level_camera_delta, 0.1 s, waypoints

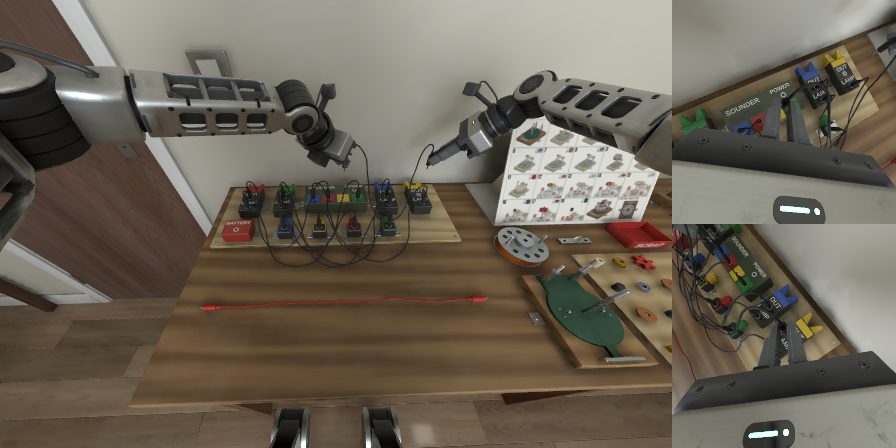R 251 301 509, -59 77 25, 39 0 92, 11. L 15 292 482, 38 76 53, 81 0 -58, 10. Base. Head 0 47. Camera 464, 0 73 68, 100 0 0

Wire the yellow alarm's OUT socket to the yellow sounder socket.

R502523501500500500490 L499523498499501501490 B501500500 E499500
